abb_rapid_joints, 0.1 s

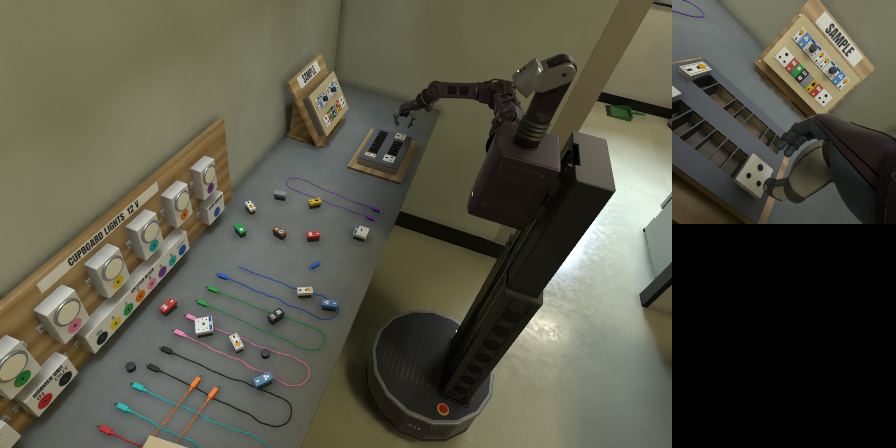R joints 33 86 -53 68 113 -36 -31, 428 -569 116, 0 -1 -100, 100 0 0, 36, tips 13 15 104, 20 64 105, 5 64 105, -8 34 55, -18 33 50. Torso joints 743. Base. Camera 229 1020 1026, 19 -69 -70, -93 -35 10
MoveAbsJ [33.1,85.6,-53.4,68.3,112.9,-36.1,-31.5], vmax, fine, tool0;
g_MoveTo 35.9;
Set_thumb [12.6,15.2,104.2];
Set_index [20.2,63.7,104.9];
Set_middle [5.3,63.6,105.5];
Set_ring [-8.2,33.8,55.3];
Set_little [-18.0,32.8,50.0];
Set_torso [742.8];
Set_base [0.0,0.0,0.0];

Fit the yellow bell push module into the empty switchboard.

MoveAbsJ [33.2,86.2,-53.6,69.8,111.8,-35.6,-29.9], vmax, fine, tool0;
g_MoveTo 36.1;
Set_thumb [12.7,14.9,104.2];
Set_index [20.2,63.8,104.9];
Set_middle [5.3,63.8,105.0];
Set_ring [-8.3,33.8,55.8];
Set_little [-17.8,32.8,50.5];
Set_base [-3.4,12.6,1.7];
